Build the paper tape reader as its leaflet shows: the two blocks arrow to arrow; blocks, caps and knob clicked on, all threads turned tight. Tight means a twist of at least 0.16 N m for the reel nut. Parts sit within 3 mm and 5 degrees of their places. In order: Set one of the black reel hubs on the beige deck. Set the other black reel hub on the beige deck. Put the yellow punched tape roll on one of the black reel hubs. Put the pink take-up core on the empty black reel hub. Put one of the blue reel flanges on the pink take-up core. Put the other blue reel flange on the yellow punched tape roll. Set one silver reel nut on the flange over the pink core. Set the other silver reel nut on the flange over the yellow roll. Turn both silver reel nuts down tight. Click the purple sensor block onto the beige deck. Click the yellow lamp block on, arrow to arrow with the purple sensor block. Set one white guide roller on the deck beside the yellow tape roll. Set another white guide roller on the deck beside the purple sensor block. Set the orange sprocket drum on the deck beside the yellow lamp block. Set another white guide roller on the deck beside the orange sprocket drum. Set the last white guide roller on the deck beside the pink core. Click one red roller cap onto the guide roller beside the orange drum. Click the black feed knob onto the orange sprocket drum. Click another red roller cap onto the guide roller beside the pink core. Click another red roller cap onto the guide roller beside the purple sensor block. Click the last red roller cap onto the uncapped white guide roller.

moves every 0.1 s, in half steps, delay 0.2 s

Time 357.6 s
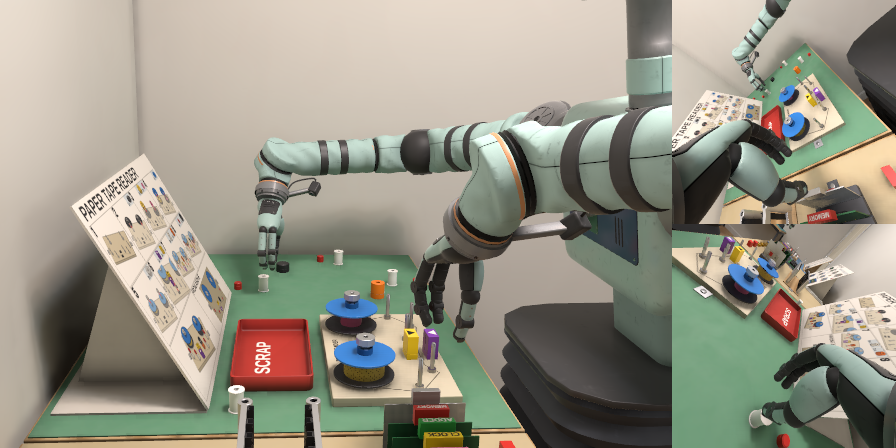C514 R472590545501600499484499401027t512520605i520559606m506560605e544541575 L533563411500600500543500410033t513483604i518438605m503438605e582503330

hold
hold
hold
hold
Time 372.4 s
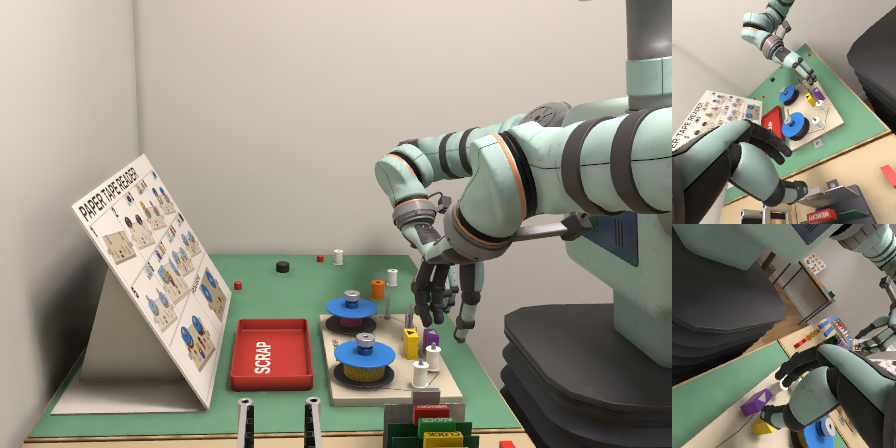C514 R540582480500600497534497406033t513516604i520562605m506562605e543543574 L533563410500600500543500410033t513483604i518438605m503438605e582503330

R485508608
R477512607504500501500
R472514603
R466516602
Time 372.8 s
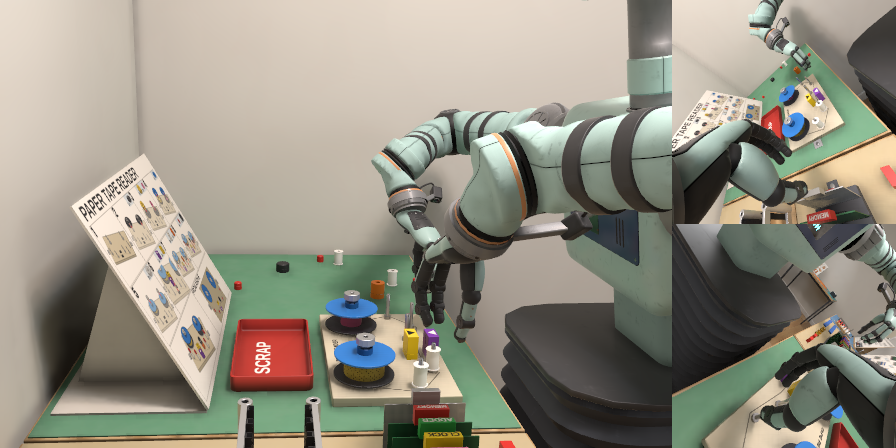C514 R539583504500600497535497406034t513516604i520562605m506563605e564529588 L533563411500600500543500410033t513483604i518438605m503438605e582503330

R460518600504498500500
R456520599
R457520593
R465516575
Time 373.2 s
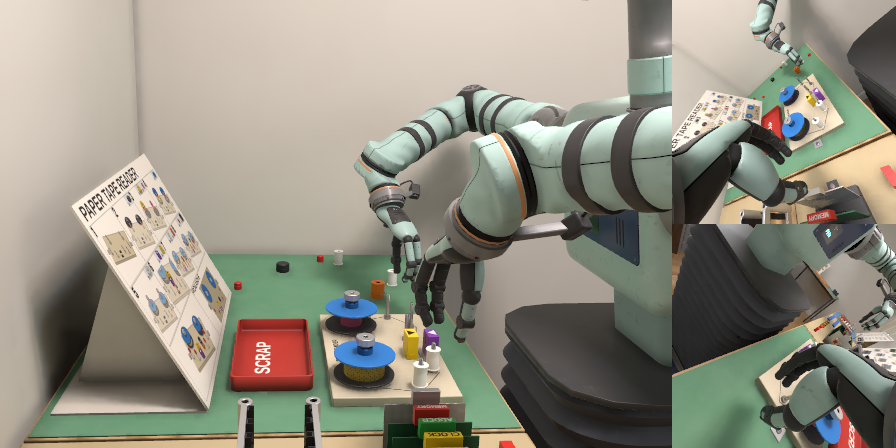C514 R532587526500600499535499406034t513516604i520562605m506563605e573519591 L533563411500600500543500410033t513483604i518438605m503438605e582503330

R477510551
R490504526
hold
hold
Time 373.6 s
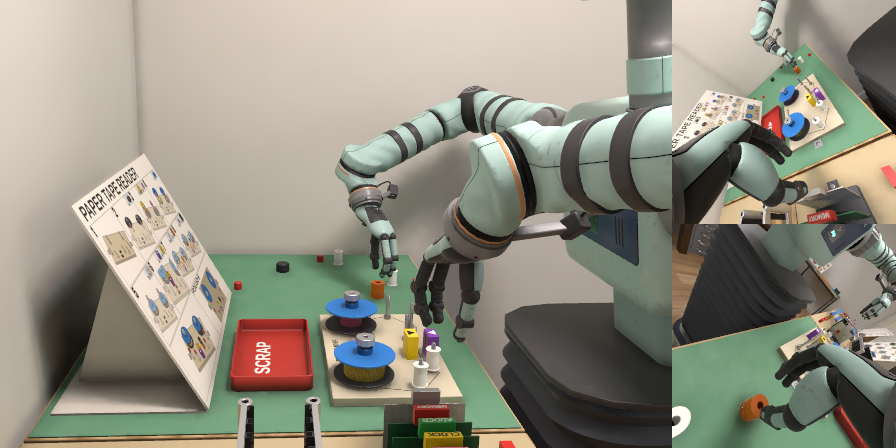C514 R524591543500600499535499406034t513516604i520562605m506563605e574520592 L533563411500600500543500410033t513483604i518438605m503438605e582503330

hold
hold
hold
R501496498
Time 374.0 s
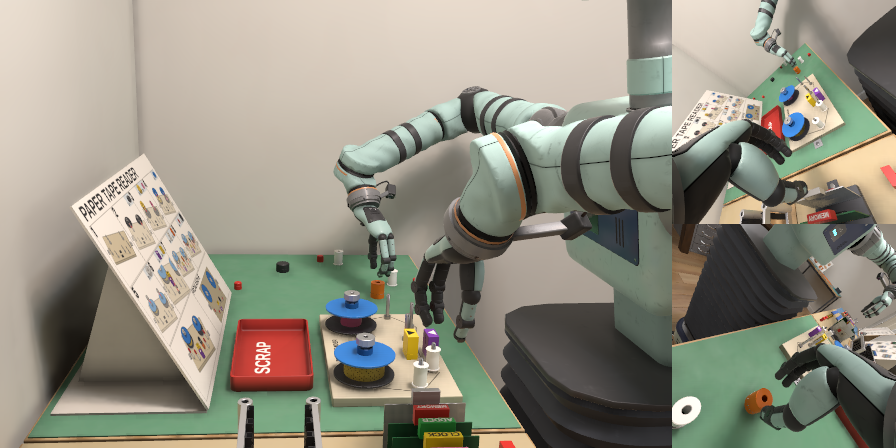C514 R524591544500600500535500406034t513516604i520562605m506563605e574520592 L533563411500600500543500410033t513483604i518438605m503438605e582503330

hold
R503498499
R503498499
hold
R503500499
R502516501
R502532501501502503500
R502534501
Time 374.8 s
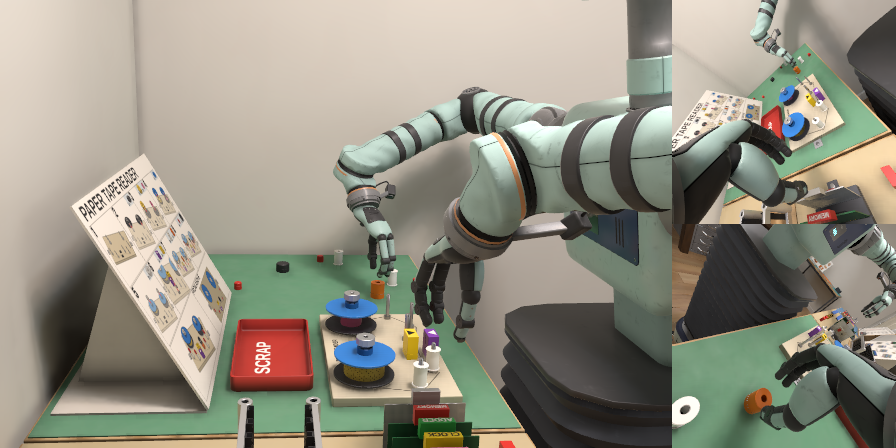C514 R523591543500600500535500406034t513516604i520562605m506563605e574520592 L533563411500600500543500410033t513483604i518438605m503438605e582503330

R502528501t500503500i500497500m500497500
R502514501t500505500i500496500m500495500
R503504499i500496500m500495500
Rt500504500i500496500m500495500
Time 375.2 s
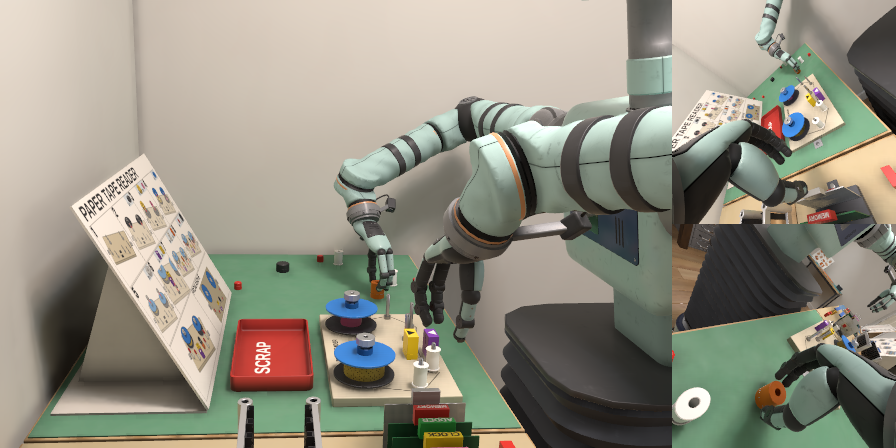C514 R523599544499600500534500406033t513516604i520562605m506562605e573525592 L533563411500600500543500410033t513483604i518438605m503438605e582503330

Rt500503500i500496500m500495500
Rt500503500i500496500m500495500
R503492499t500501500i500496500m500497500
R503480499t500499500i500495500m500500499
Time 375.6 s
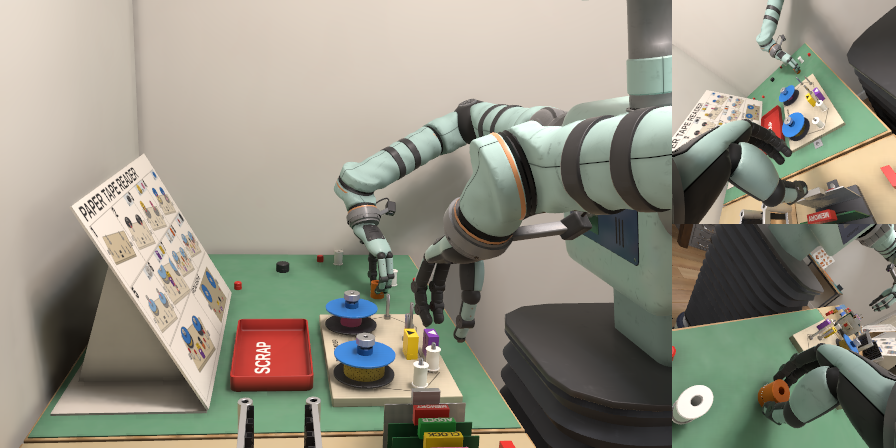C514 R523600544499600500534500406023t513521604i520557605m506556605e573526592 L533563411500600500543500410033t513483604i518438605m503438605e582503330

R501464496500498500500t500503500i500499500m500498499
R505448481500492500500t501508498i499499499m500496498
R508438460500486500500t501510498i499499499
R513444432500478500500t501507498
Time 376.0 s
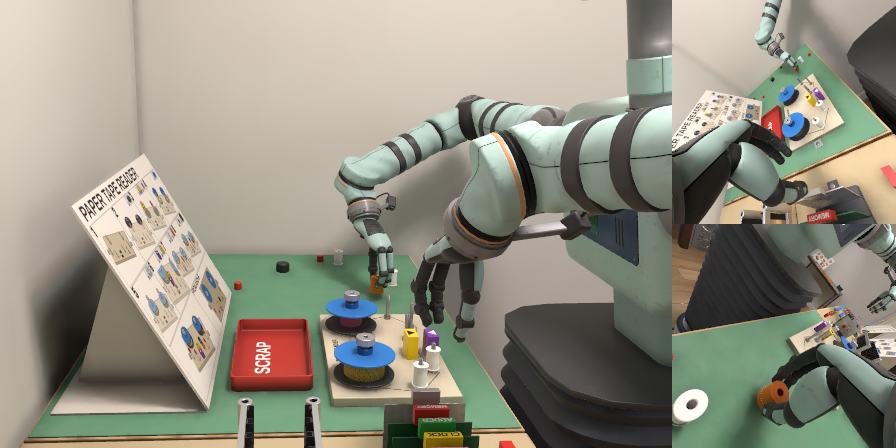C514 R523596543499600500535501406022t513520605i520554606m506555605e573523592 L533563411500600500543500410033t513483604i518438605m503438605e582503330

R517458410500472500500t500507498i500497499
R517472397498470499500t500508498i500496499m499495499
R518480396498472499500t500509498
R519486394498474499500t500510498i499495499m499494498e420550457
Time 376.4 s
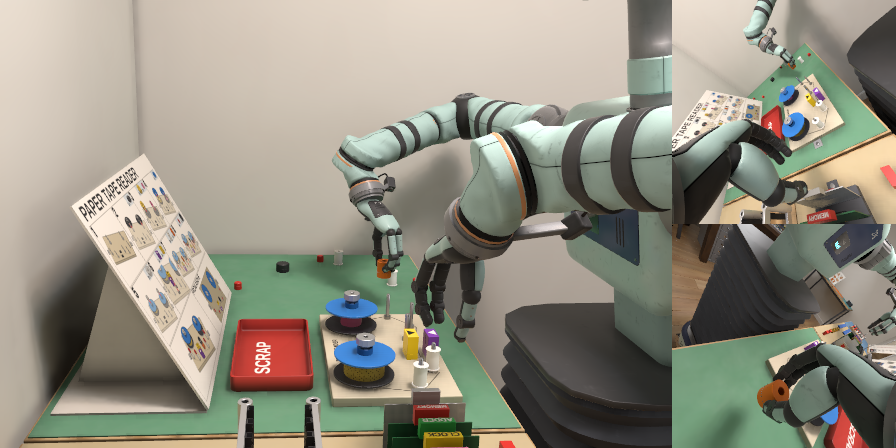C514 R526585529499600501550501413020t513522604i520555605m506554605e568524590 L533563411500600500543500410033t513483604i518438605m503438605e582503330

R519490392498474499500
R519492394500472500500
R518496402500474500500t501511498
R516504425498482499500
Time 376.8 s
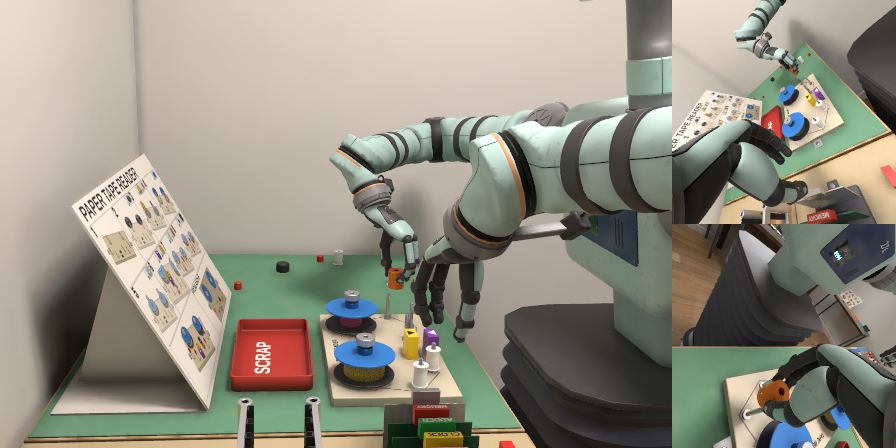C514 R529582505499600500567501426019t513522604i520554605m505554605e551536581 L533563411500600500543500410033t513483604i518438605m503438605e582503330

R511508449
R507504475497498501500
hold
hold
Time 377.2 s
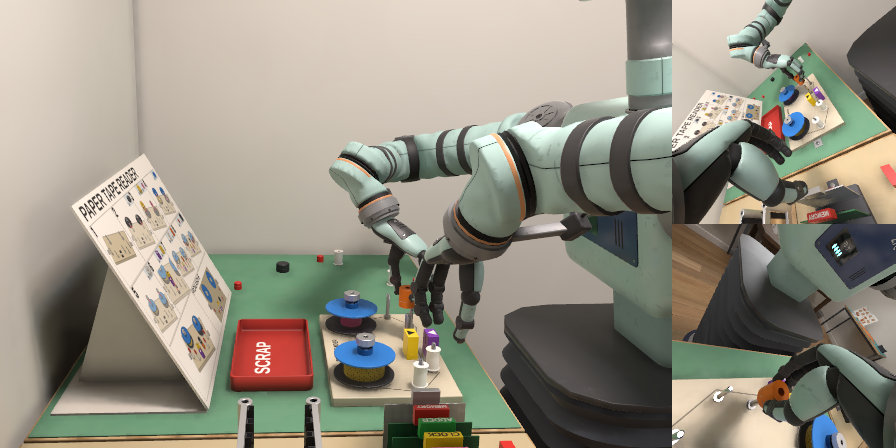C514 R531583488500600501577501436019t513522605i520554605m505554605e537543568 L533563410500600500543500410033t513483604i518438605m503438605e582503330

hold
hold
R500500500
R500506500
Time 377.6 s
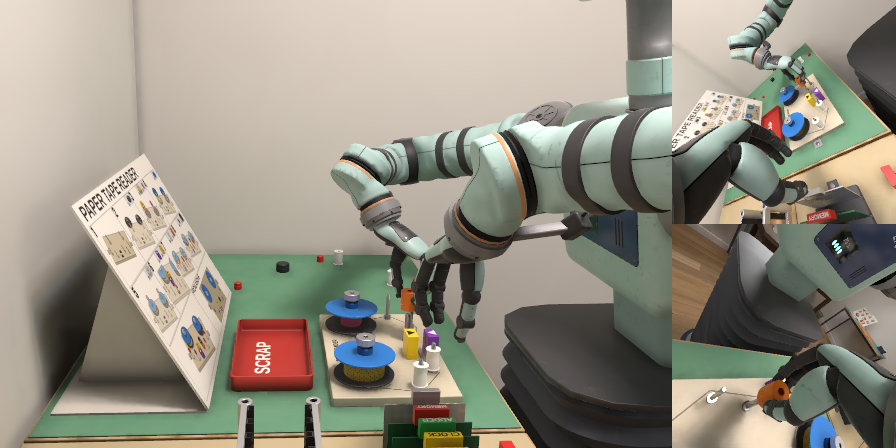C514 R532583487499600500577500436019t513522605i520554605m505554605e537544567 L533563410500600500543500410033t513483604i518438605m503438605e582503330

R502512501499500502500t500510497
R502514501
R502518501
R502528501
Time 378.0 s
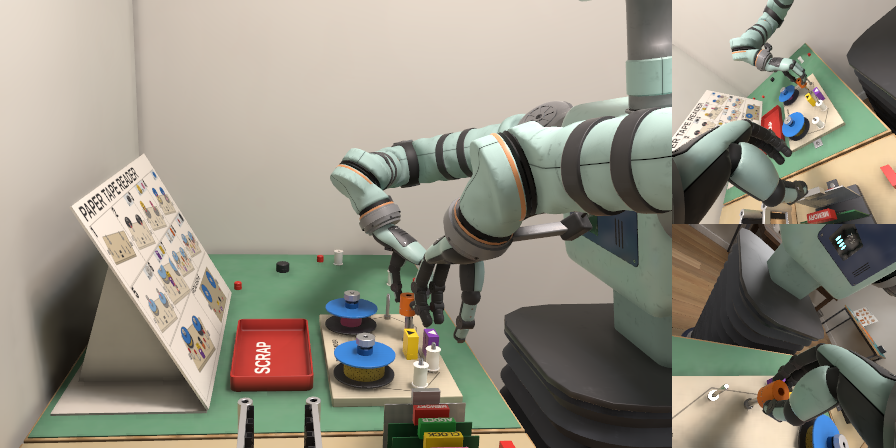C514 R532586487499600500577501436019t513522605i520554605m505554605e537545567 L533563410500600500543500410033t513483604i518438605m503438605e582503330

R502538501t500508498i499496499m500496498
R502532501t500503500i500499500m500499500
R502522501t500499500i500501500m500501500
R502510501t500499500i500501500m500501500
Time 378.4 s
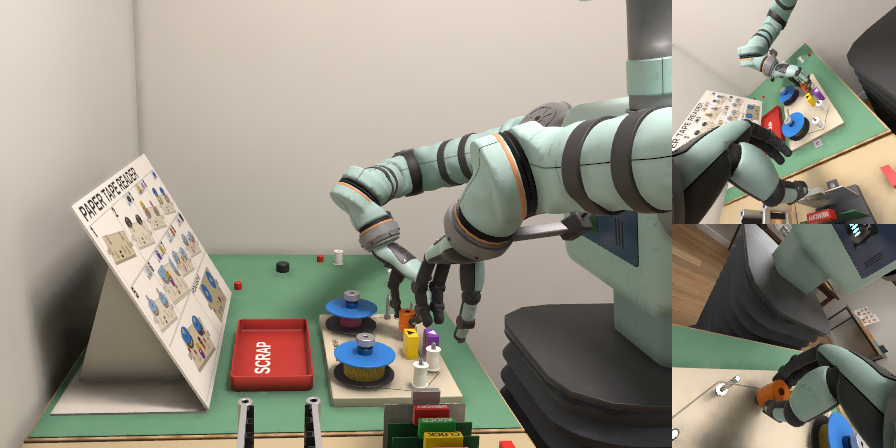C514 R532593487499600500577501436019t513522604i520554605m505554605e539549567 L533563410500600500543500410033t513483604i518438605m503438605e582503330

Rt500498500i500502500m500502500
R502498501t500498500i500503500m500502500
Rt500496500i500504500m500504500
Rt500498500m500504500
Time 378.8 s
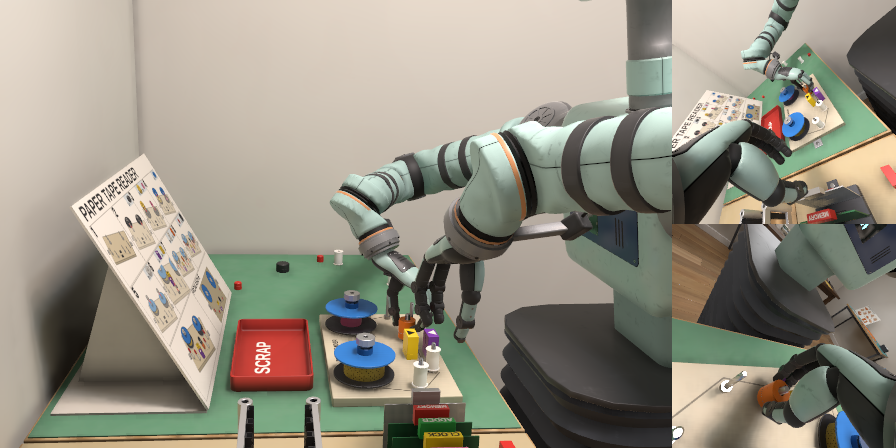C514 R532595487499600499577501436023t513520605i520556605m505556605e539551567 L533563410500600500543500410033t513483604i518438605m503438605e582503330

hold
R502494501t500501500
R502474501
R502454507500498500500m501500500
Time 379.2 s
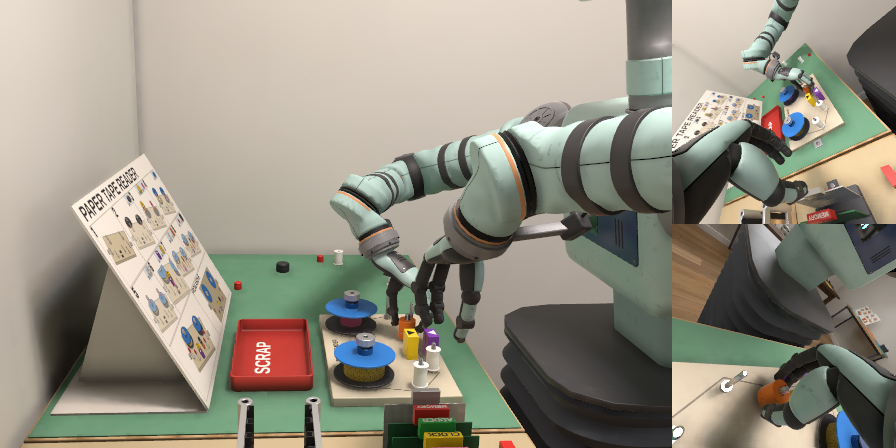C514 R532595487499600500577501436029t513518605i520560605m505560605e539551567 L533563410500600500543500410033t513483604i518438605m503438605e582503330

R501450537500492500500
R501456571500484500500
R501474594501478498500
R499494604501474498500
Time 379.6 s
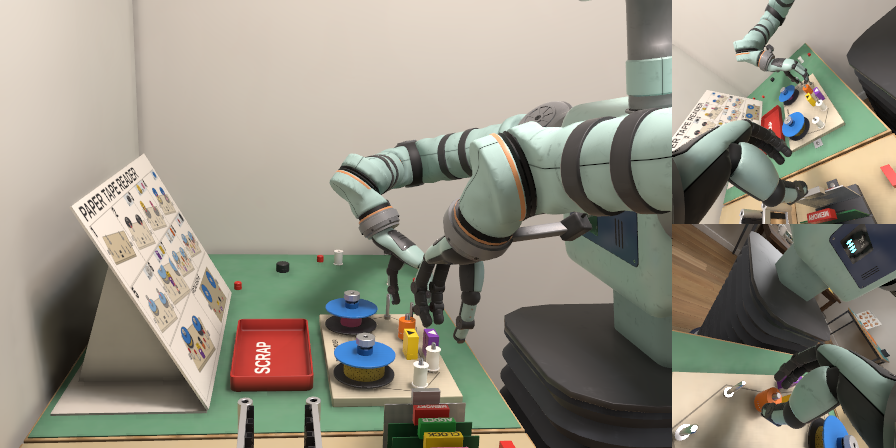C514 R532586493498600499580501439028t513519605i520560605m506560605e540545570 L533563410500600500543500410033t513483604i518438605m503438605e582503330

R500504609503474499500
R500508609503478499500
R500510609502480501500
R500512607502480501500
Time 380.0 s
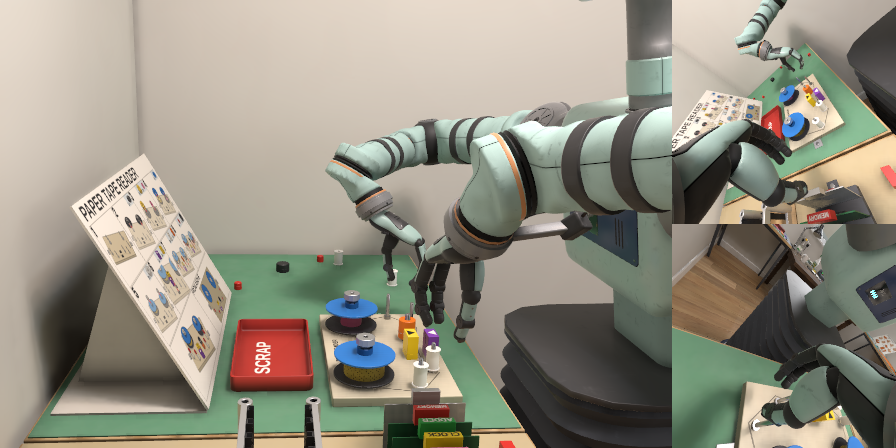C514 R532585515499600499589500455028t513519605i520560605m506560605e550536581 L533563411500600500543500410033t513483604i518438605m503438605e582503330

R502512608503478499500
R502512608501478498500
R500512609503480499500
R501512605502482501500
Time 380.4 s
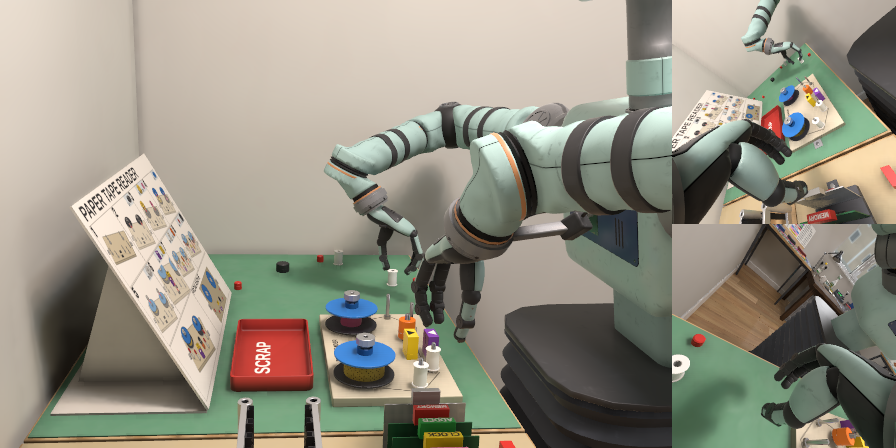C514 R532588539500600499595500469028t513519605i520560605m506560605e561528588 L533563411500600500543500410033t513483604i518438605m503438605e582503330

R502508584502484501500
R501504560503488499500
R501502532
R503500510502498501500
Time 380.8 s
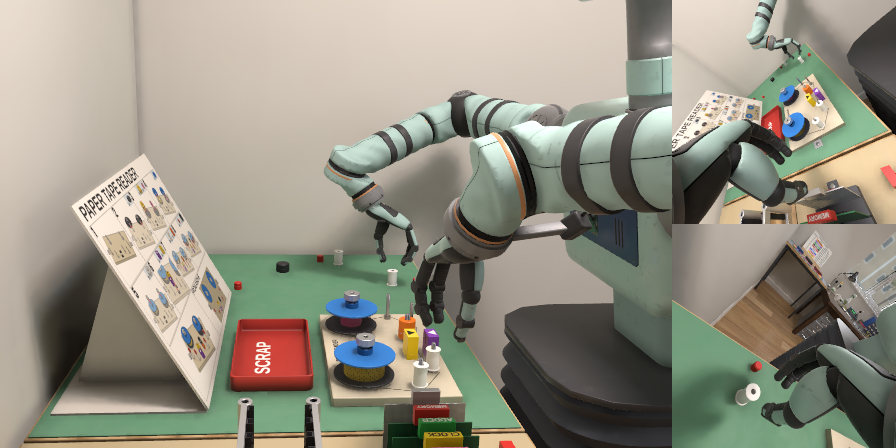C514 R532591559500600499598500481028t513519605i520560605m506560605e568522590 L533563411500600500543500410033t513483604i518438605m503438605e582503330

hold
hold
R503516499
R503536499
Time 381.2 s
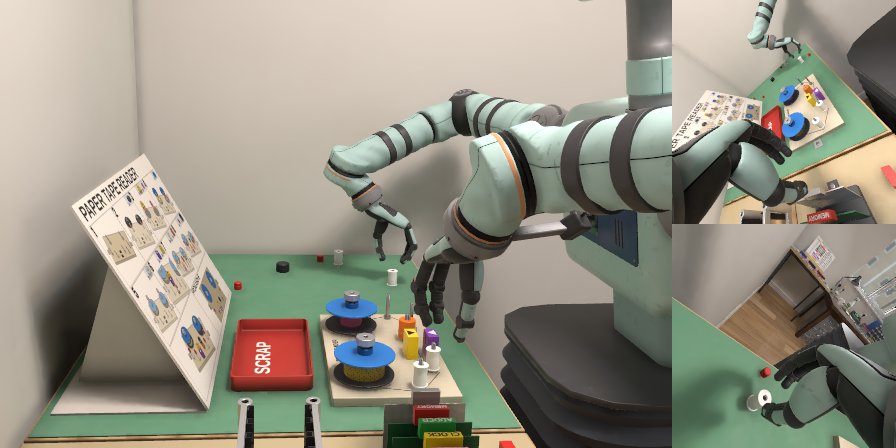C514 R532591562500600500599500483028t513519605i520560605m506560605e569521590 L533563411500600500543500410033t513483604i518438605m503438605e582503330

R503538499501498503500
R503530499t500503500i500497500m500497500
R503516499t500505500i500495500m500495500
R503504499500500500500t500505500i500495500m500495500
